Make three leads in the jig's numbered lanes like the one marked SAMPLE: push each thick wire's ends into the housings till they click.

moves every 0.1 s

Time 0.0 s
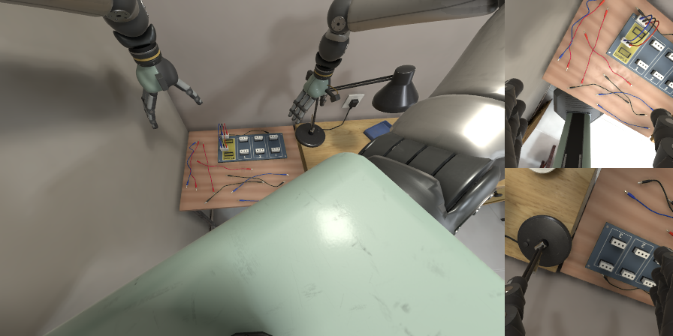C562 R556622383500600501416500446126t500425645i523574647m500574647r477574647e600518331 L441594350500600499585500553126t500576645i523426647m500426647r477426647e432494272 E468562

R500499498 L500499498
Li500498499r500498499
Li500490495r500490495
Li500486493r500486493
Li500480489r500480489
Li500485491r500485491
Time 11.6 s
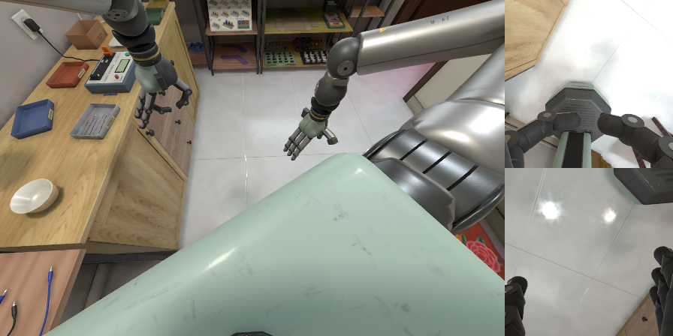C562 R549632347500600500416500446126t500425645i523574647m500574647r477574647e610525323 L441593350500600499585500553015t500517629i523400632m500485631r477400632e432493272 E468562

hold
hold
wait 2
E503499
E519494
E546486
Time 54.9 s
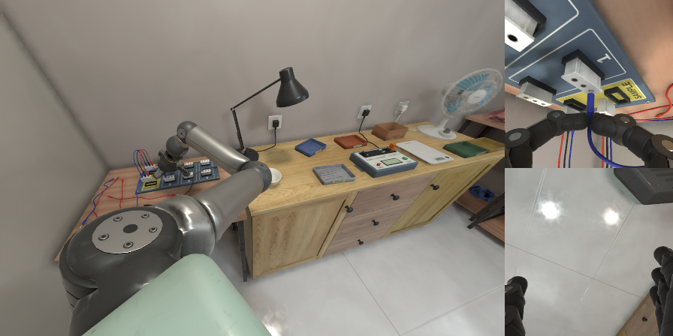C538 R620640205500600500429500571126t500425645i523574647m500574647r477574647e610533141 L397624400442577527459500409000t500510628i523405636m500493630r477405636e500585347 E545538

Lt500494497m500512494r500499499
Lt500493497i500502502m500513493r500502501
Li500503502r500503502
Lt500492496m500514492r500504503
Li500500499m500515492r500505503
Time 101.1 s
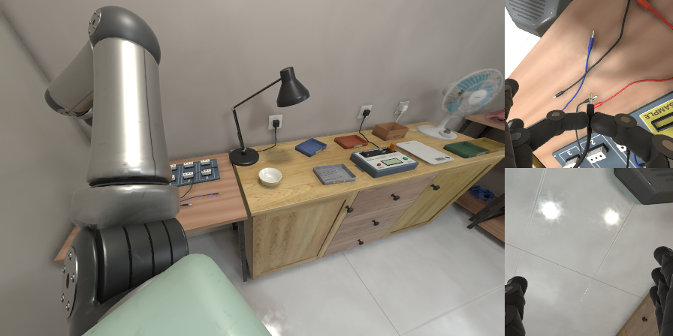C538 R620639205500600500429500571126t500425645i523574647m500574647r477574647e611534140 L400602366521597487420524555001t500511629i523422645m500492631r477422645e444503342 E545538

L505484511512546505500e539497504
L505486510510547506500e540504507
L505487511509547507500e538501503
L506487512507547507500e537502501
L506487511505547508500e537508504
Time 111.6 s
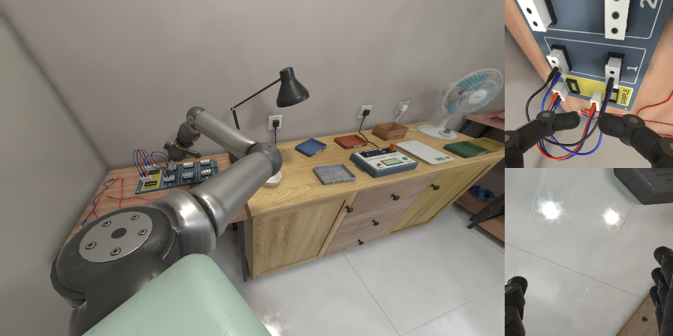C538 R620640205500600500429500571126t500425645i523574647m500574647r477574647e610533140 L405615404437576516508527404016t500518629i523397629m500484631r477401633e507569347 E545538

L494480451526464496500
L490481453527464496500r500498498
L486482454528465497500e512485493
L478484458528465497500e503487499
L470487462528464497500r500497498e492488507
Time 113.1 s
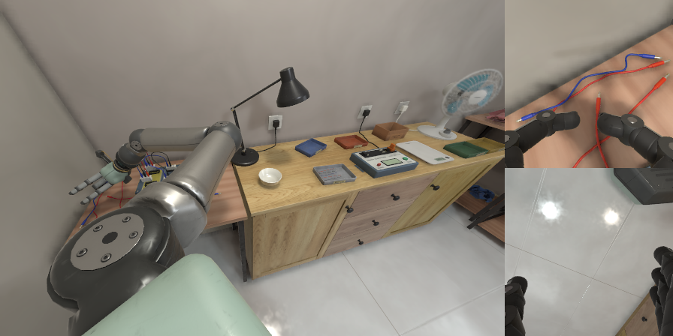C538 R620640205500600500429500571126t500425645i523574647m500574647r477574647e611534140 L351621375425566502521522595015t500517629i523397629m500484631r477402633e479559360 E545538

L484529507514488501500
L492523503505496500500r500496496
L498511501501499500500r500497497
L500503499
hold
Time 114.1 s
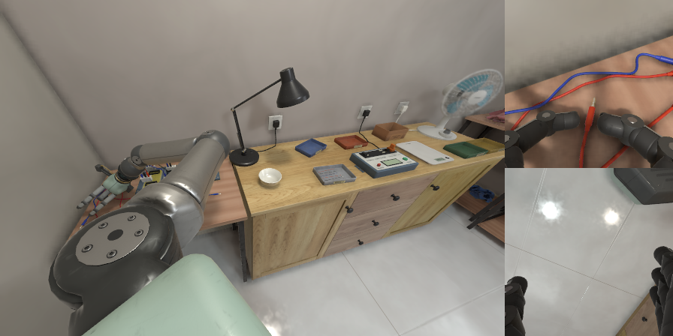C538 R620640205500600500429500571126t500425645i523574647m500574647r477574647e611534140 L344636376425566501514514598015t500517629i523397629m500484631r477398629e470566361 E545538

L493514499
L496510499
L498505499
hold
L500502498500500499500t500501501
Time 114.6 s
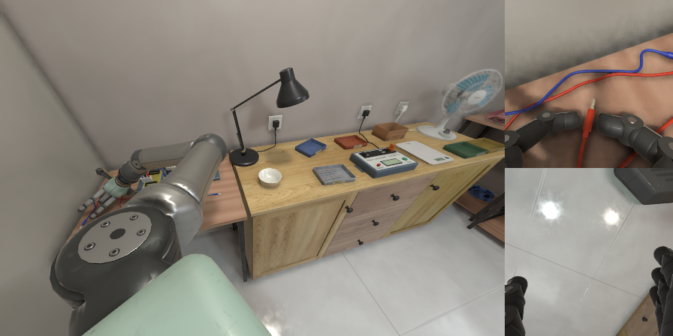C538 R620640205500600500429500571126t500425645i523574647m500574647r477574647e611534140 L342639377424565502514514598015t500516628i523397629m500484631r477398629e467569361 E545538

Lt500500501m500502500
Lt500496501m500505500
Lm500505500
Lm500505500
Lt500497501m500505500
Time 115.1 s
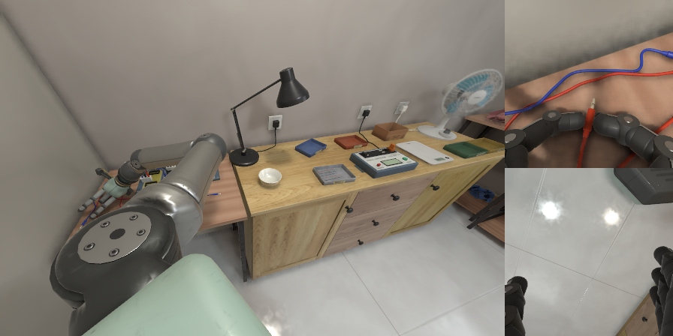C538 R620640205500600500429500571126t500425645i523574647m500574647r477574647e611534140 L342639377425566502514513598006t500513628i523397629m500489631r477398629e467568361 E545538

Lt500497501m500505500
Lt500497500m500506499
Lt500501500m500501499
Lt500495496i500503503m500510493r500503503
Lt500490493i500506505m500518487r500506505
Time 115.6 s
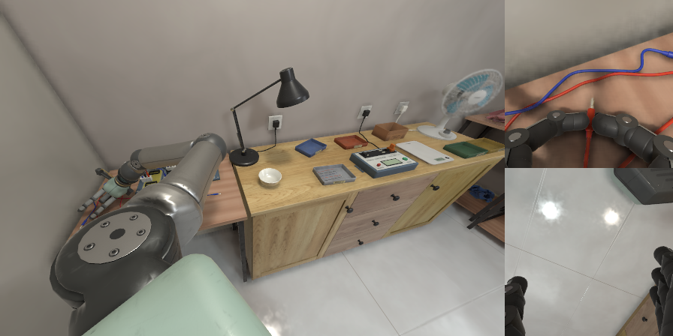C538 R620640205500600500429500571126t500425645i523574647m500574647r477574647e611534140 L342639377425566502514513598002t500512628i523398630m500493631r477398630e467568361 E545538

L500500499t500485490i500506505m500523482
L500494499i500506505m500524481r500506505
L499486500t500484489i500506505r500506505
L499480499t500485490i500507505m500522483r500506505
L500480498t500489493i500507505m500518488r500507505
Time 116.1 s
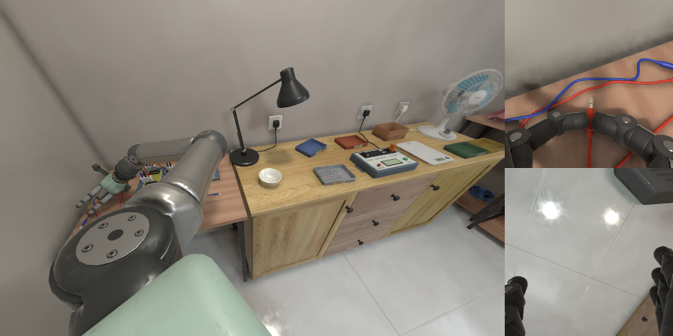C538 R620640205500600500429500571126t500425645i523574647m500574647r477574647e611534140 L342633376425566502514514598001t500512629i523408638m500493631r477406636e467566361 E545538

L500486499t500493495i500507504m500513492r500507505
Li500507504r500507504
Lr500506504
Li500505503
L500497498499501500500i500505502r500504502
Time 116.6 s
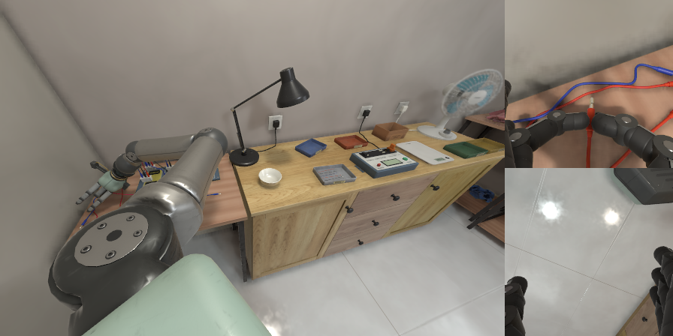C538 R620640205500600500429500571126t500425645i523574647m500574647r477574647e611534140 L342631376425566502514514598001t500512629i523417643m500493631r477415642e468564361 E545538

L503487496496504500500r500501500
L507476492492509500500
L512464489488514499500i500503501r500502501e516489499
L514454486484517499500e516484499
L516449484481521499500t500492495m500514491r500504502e517484498
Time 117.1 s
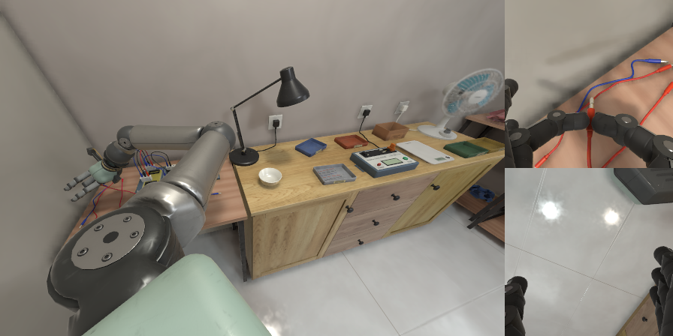C538 R620639205500600500429500571126t500425645i523574647m500574647r477574647e611534140 L348613371426567505536534587001t500512629i523422645m500493631r477418644e474559360 E545538

Re501499501 L518447481478524500500t500490494m500516489e516485497
L520450480476526500500t500488493m500518487
L521454479475528500500t500487491m500520485r500502501
L522456478473531501500t500486490m500522483
L524462478472533502500t500484489m500524481
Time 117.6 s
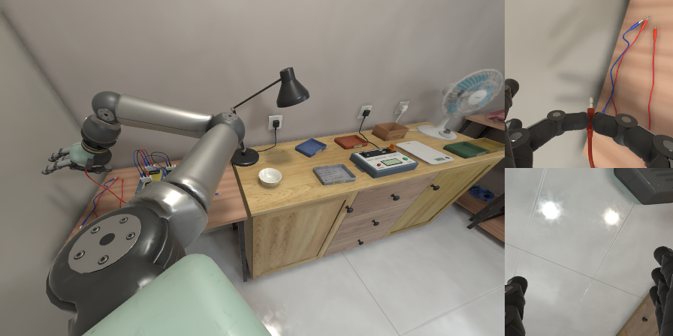C538 R620640205500600500429500571126t500425645i523574647m500574647r477574647e611534140 L360587361429570512569565533001t500512629i523422645m500493631r477421645e481552359 E545538

L526469481471535502500
L529478487470536503500e517485494
L532490496470537504500e527484490
L534502504471537505500e531493488
L537512511472536506500
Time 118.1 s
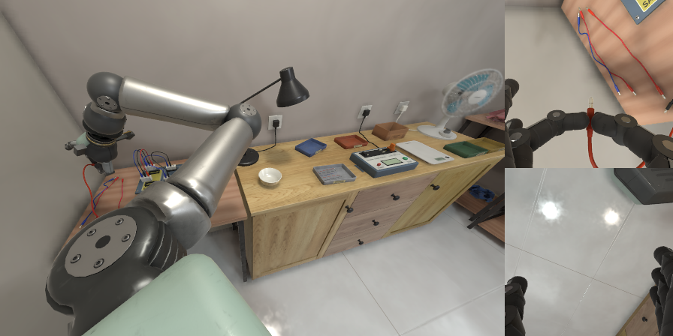C538 R620639205500600500429500571126t500425645i523574647m500574647r477574647e610534140 L378581359434573520556565449001t500511629i523422645m500493631r477421645e492545355 E545538

L539520515473535506500
L540526517476532506500e538523482
L543530517479530506500e544515474
L545531515481527505500
L546532514483525505500
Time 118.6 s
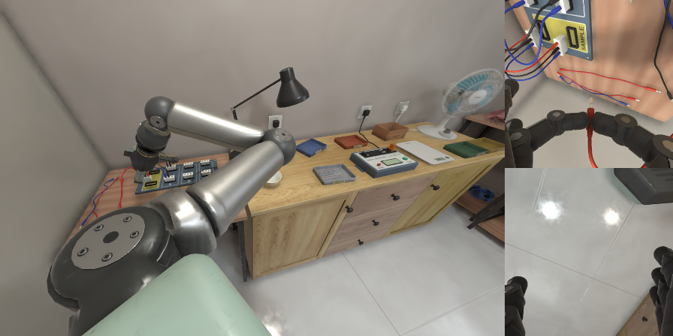C538 R620640205500600500429500571126t500425645i523574647m500574647r477574647e610534140 L399595367438575525512540409001t500511629i523422645m500493631r477421645e514557343 E545538

L544534516484524506500
L542535520485523506500t500486489m500523482r500501500
L534534529485523506500t500489492i500502501m500518487r500502500e515540475
L523532538486522505500t500493495i500503501m500513492r500502501e494552490
L503526545489517504500t500492495i500501501m500514491e478541508
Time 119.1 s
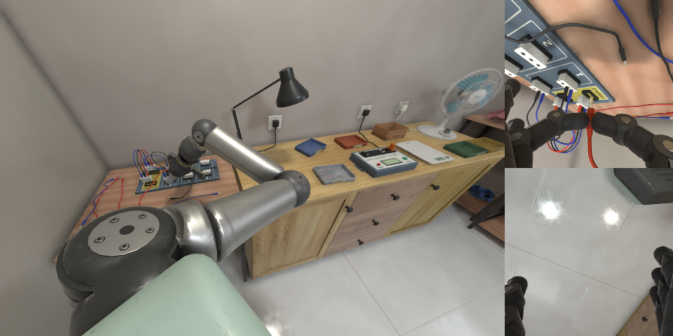C538 R620640205500600500429500571126t500425645i523574647m500574647r477574647e610534140 L419613381442575530467512406001t500512629i523424646m500493631r477423645e523580330 E545538

L484520549492512503500t500490494m500516489
L472515545496508501500t500489492i500499500m500518487
L469511534498506500500t500487491i500499499m500521485r500500499
L472508520t500486490m500523483r500499499
L478506509t500484488m500524480
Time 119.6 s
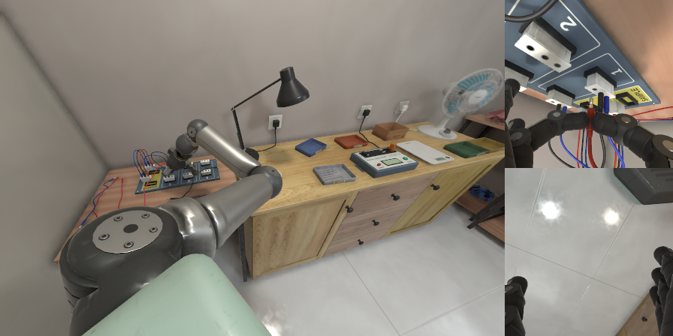C538 R620639205500600500429500571126t500425645i523574647m500574647r477574647e610534140 L407622401444577531454502411001t500512630i523423645m500493631r477423645e508585341 E545538

L487503502501500500500t500486489m500523482r500499500
Lt500489492i500502501m500518487r500502501
Lt500493495m500513492r500503501
Li500501501r500501500
Li500499500
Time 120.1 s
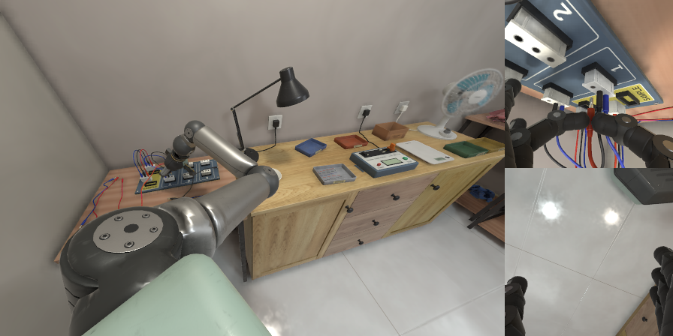C538 R620640205500600500429500571126t500425645i523574647m500574647r477574647e610534140 L405623401443576531454502411001t500512629i523424646m500493631r477425646e506586343 E545538

L499502500500500501500r500498499
L498506500499500502500
L498509500
L499509500500500501500
L499507499
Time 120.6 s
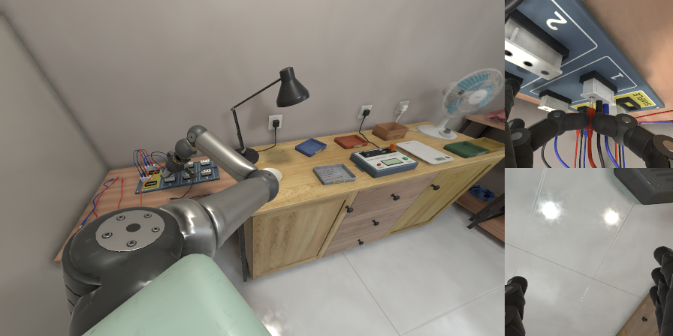C538 R620640205500600500429500571126t500425645i523574647m500574647r477574647e610534140 L405627401442575531454500411001t500512629i523423646m500493631r477423645e506589341 E545538

L499506499
L499505499
L499505500t500491494i500499499m500515490r500499500
L499504500t500489493m500517488
Lt500488492m500519486
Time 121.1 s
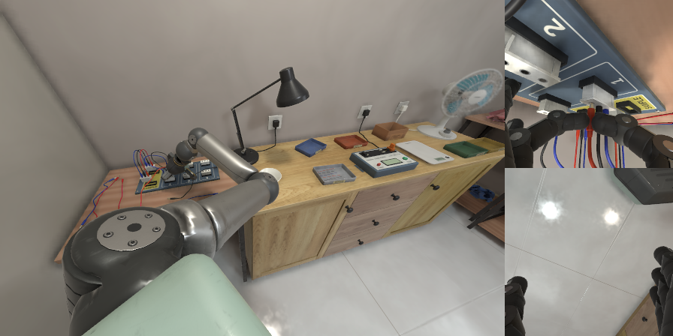C538 R620640205500600500429500571126t500425645i523574647m500574647r477574647e610534140 L405628402441575531454500411001t500512629i523423645m500493631r477422645e506590341 E545538

Lt500486490m500521483
Lt500485489m500523481
Lt500488492m500519486
L499501500t500496498m500507496
L499499500t500501500m500500501
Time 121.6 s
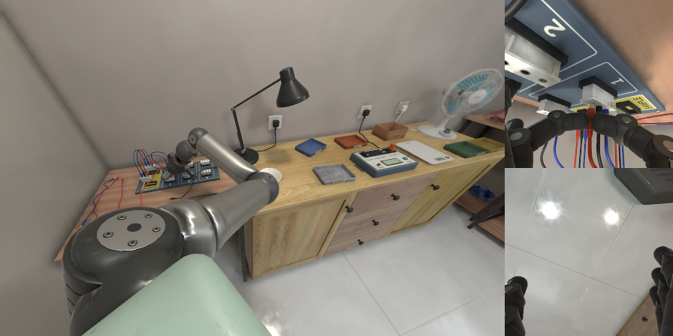C538 R620640205500600500429500571126t500425645i523574647m500574647r477574647e610534140 L405628402441575531454500411001t500512629i523422645m500493631r477422645e506590341 E545538

Lm500499500
L499499500t500501500
Lt500502500m500498500
Lt500504500i500499499m500496500r500498499
Lt500505500i500491496m500493500r500491495
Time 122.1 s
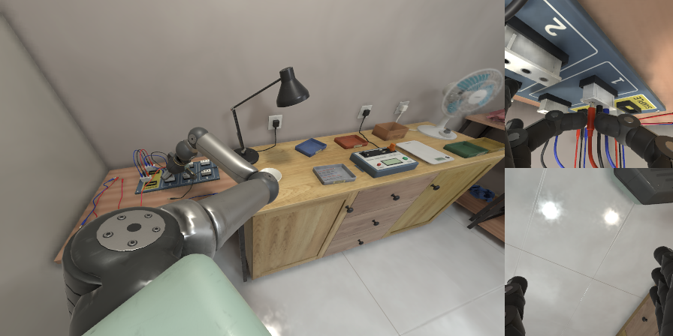C538 R620640205500600500429500571126t500425645i523574647m500574647r477574647e610534140 L405628402442575531454500411007t500515629i523422644m500490631r477421645e506590341 E545538

Lt500503500i500487493r500485491
Lt500500499i500483490m500497499r500483490
L499499499i500487492r500485490
L498495500499500499500t500499500i500490493r500490493
L497492500499500498500i500493494r500495496
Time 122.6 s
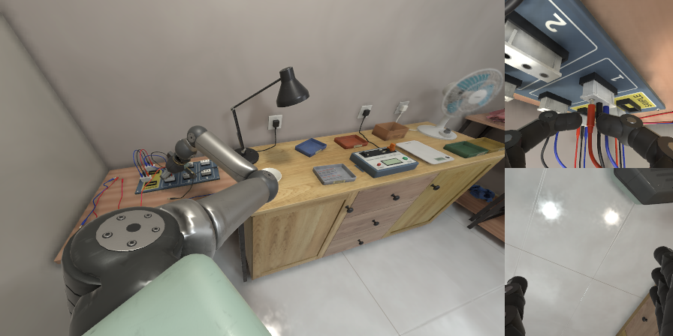C538 R620640205500600500429500571126t500425645i523574647m500574647r477574647e610534140 L404626402442576530454500411012t500516629i523402633m500486630r477400632e505589341 E545538

L496491500499500497500r500497497
L496492500r500498498
L497494500499500499500i500498498r500498498
Lr500496497
hold
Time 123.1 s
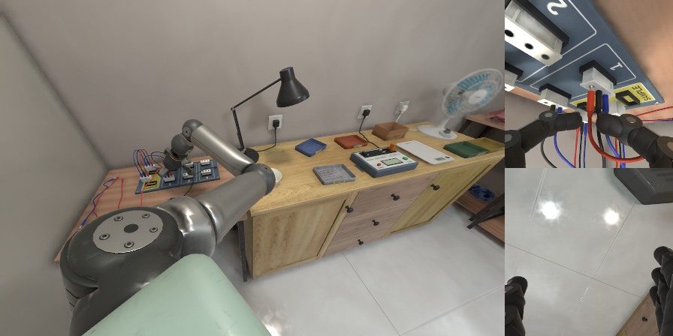C538 R620640205500600500429500571126t500425645i523574647m500574647r477574647e610534140 L404624402444578529454500411012t500516629i523398629m500486630r477399630e503585344 E545538

Lt500498500m500501500r500498498
Lt500495500m500505500
hold
Lt500495500m500505500
Lt500496500m500505500
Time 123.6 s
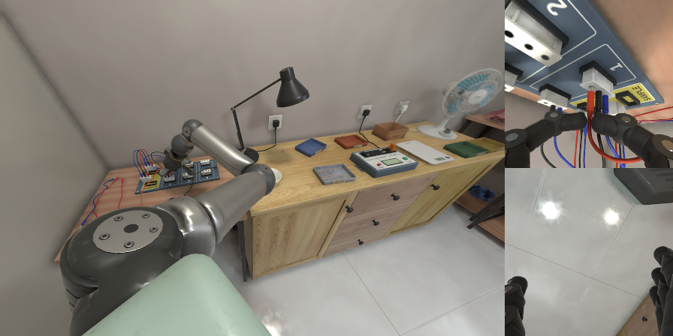C538 R620640205500600500429500571126t500425645i523574647m500574647r477574647e610534140 L404624402444578529454500411002t500511629i523398629m500491630r477397629e503585344 E545538

Lt500496500m500505500
Lt500496500m500505500
Lt500497498i500500501m500505497r500501501
Lt500496497i500501502m500507496r500503503
L500502499i500503503r500505504
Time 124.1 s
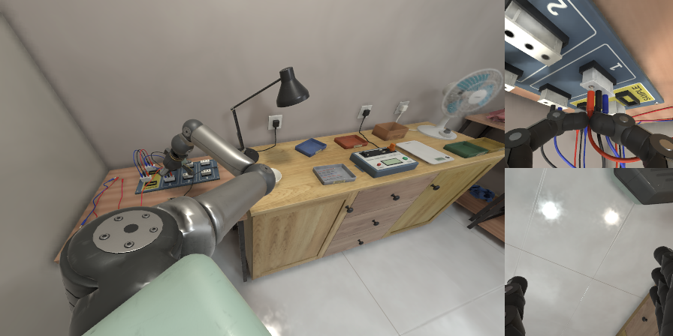C538 R620640205500600500429500571126t500425645i523574647m500574647r477574647e610534140 L404624402444578529454500411000t500510630i523397629m500493631r477399630e503585344 E545538

L500504499i500504504r500503503
L501505499t500495497m500508496r500502502
L501507499500500499500i500501501r500503502
L500508499t500494497i500501501m500509495r500502501
L499509500t500494496m500510494r500501501
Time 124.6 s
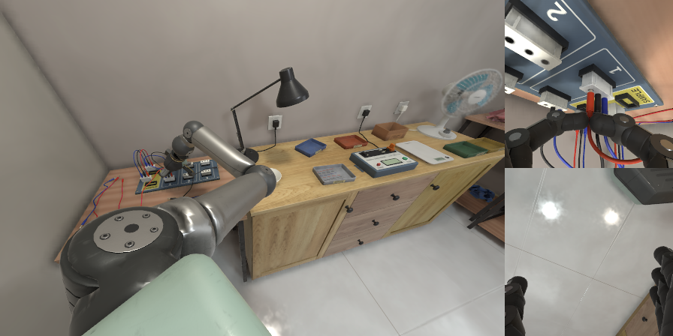C538 R620640205500600500429500571126t500425645i523574647m500574647r477574647e610534141 L404624402444577530454500411000t500510629i523402633m500492631r477404634e504586344 E545538

L498510501t500493496i500502501m500511494r500504503
L498511501
L498512501t500492496i500501501m500513493r500502501
Li500505503r500502501
L499510500m500514493r500503502
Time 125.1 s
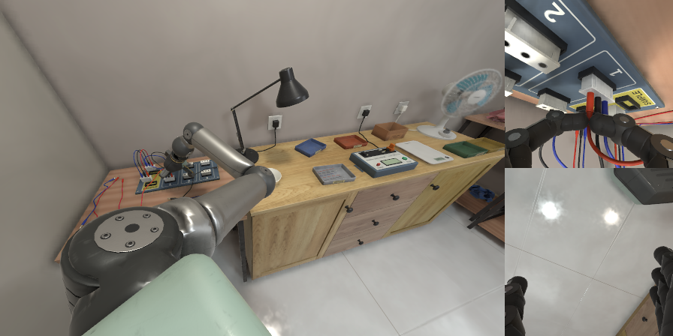C538 R620640205500600500429500571126t500425645i523574647m500574647r477574647e610534141 L403626402444577530454500411000t500510628i523406636m500492630r477407637e503587345 E545538

Lt500491495i500503502m500515492r500504502
Li500504502m500516491r500503502
hold
L499509500t500490495i500504502m500517491r500502501
L499506500t500493496i500498499m500512493r500498499
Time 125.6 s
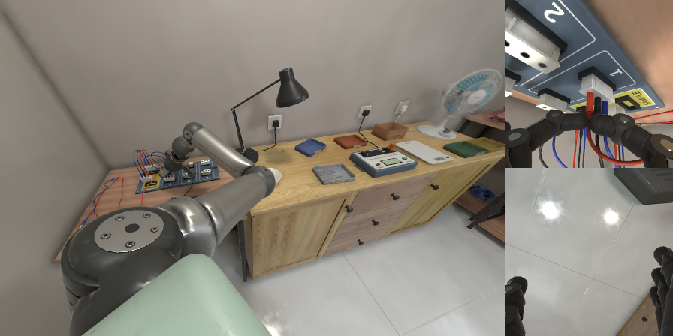C538 R620640205500600500429500571126t500425645i523574647m500574647r477574647e610534141 L403626402444578530454500411000t500510628i523412639m500492630r477412639e503587345 E545538

L499502500t500498499i500490494m500504498r500491494
L501502499t500505500i500487491m500495500r500487490
L504501498t500508501i500490492m500492500r500489492
L513497493t500509501m500491501
L520489488501498500500t500505500i500496496m500495500
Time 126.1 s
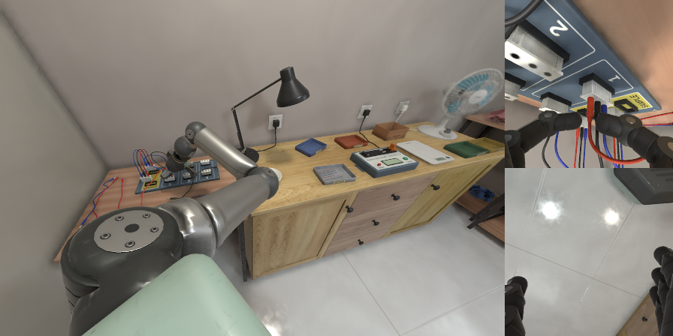C538 R620639205500600500429500571126t500425645i523574647m500574647r477574647e611533140 L407625400445578529453500411012t500516629i523401632m500486630r477398630e506587342 E545538

L519480483506488495500t500502500i500497498e519482494
L512473481511477489500e517458503
L502473482514467485500i500497497m500501500e508444511
L495476485516461483500e498437514
L491479487516458484500i500499499e493436512
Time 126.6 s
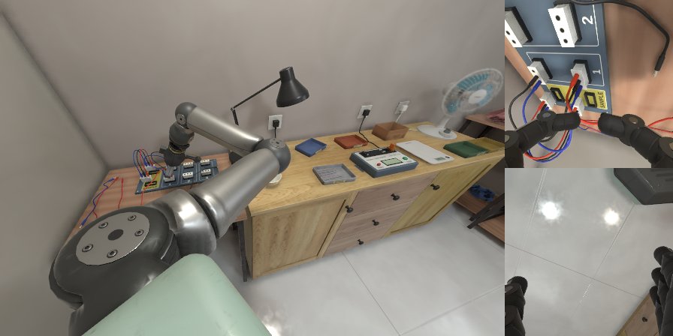C538 R620640205500600500429500571126t500425645i523574647m500574647r477574647e610534140 L411612391450584520509528404015t500518629i523398629m500485630r477397629e511565345 E545538

L491481487516457485500e490441508
L491483486515455487500e484454507
L491485485514454488500e483463506
L489488485513454489500
L489490484512453491500
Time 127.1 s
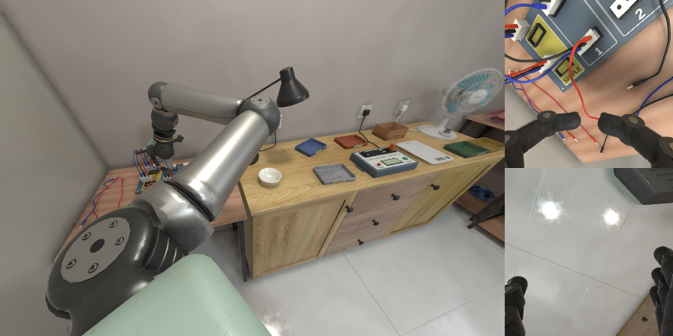C538 R620639205500600500429500571126t500425645i523574647m500574647r477574647e610533140 L406603383460592505582538456015t500518629i523397629m500485630r477397629e503539349 E545538

L489493483511453492500
L489495482511453494500
L488497481509452495500
L488498481508451496500e476477502
L488500482507451498500e477477500
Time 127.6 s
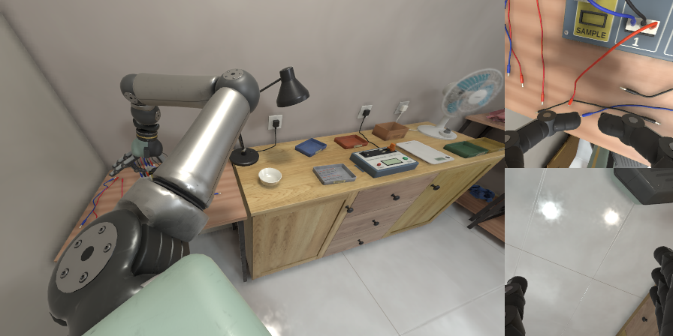C538 R620639205500600500429500571126t500425645i523574647m500574647r477574647e610534140 L401602373472595490585530544015t500518629i523397629m500485630r477397629e490526350 E545538

L488501482506451500500
L488503482504451501500
L488505482503451502500
L489508483502452503500
L490510483501451505500
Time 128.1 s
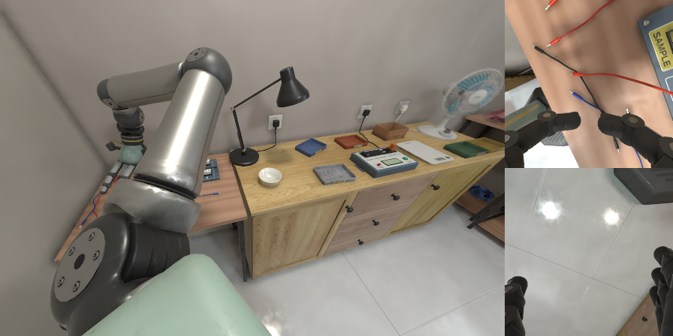C538 R620639205500600500429500571126t500425645i523574647m500574647r477574647e611534140 L395604363484596475513527595015t500518629i523397629m500485630r477397629e475517351 E545538

L491512485500452507500
L491514486499452508500
L492515487497453509500e468491497
L492518488496453510500
L492519489495453511500
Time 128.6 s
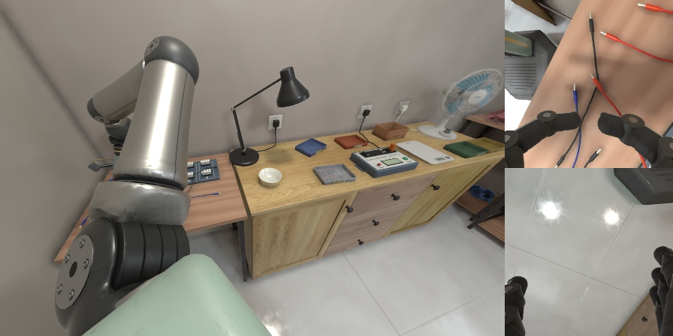C538 R620639205500600500429500571126t500425645i523574647m500574647r477574647e611534140 L391613356497592462429525566015t500518629i523397629m500485630r477397629e459513350 E545538

L493520488494455512500
L494521489493459512500
L494522490494466511500
L496522493496480507500
L498518496499493503500
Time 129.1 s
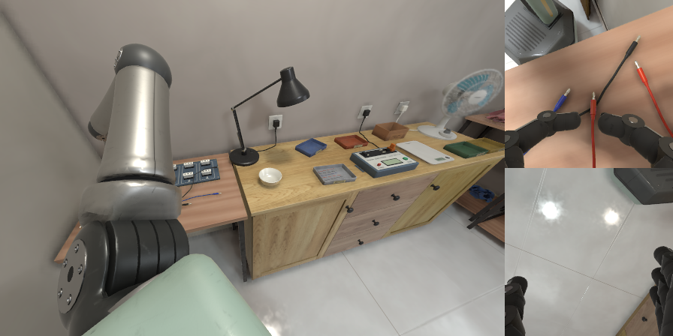C538 R620639205500600500429500571126t500425645i523574647m500574647r477574647e611534140 L389625351506588454402513513015t500518629i523397629m500485630r477397629e444515349 E545538

L499510498
hold
hold
hold
L500509498498501500500
L500517498496501500500
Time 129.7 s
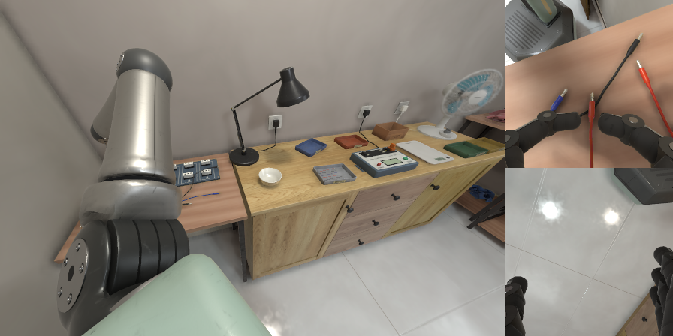C538 R620639205500600500429500571126t500425645i523574647m500574647r477574647e611534140 L388628351505588453402513514015t500518629i523397629m500485630r477397629e443518351 E545538

L500520498495501500500
L500519498496501500500
L500515496
L500509496
L500504497
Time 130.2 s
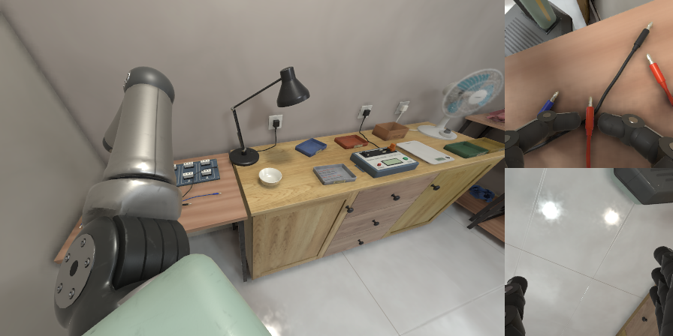C538 R620639205500600500429500571126t500425645i523574647m500574647r477574647e611534140 L389637349505585448402514514015t500518629i523397629m500485630r477397629e441526353 E545538

hold
hold
Lt500496500m500503500
Lt500495500m500504500
Lt500495500m500505500
Lt500496500m500505500
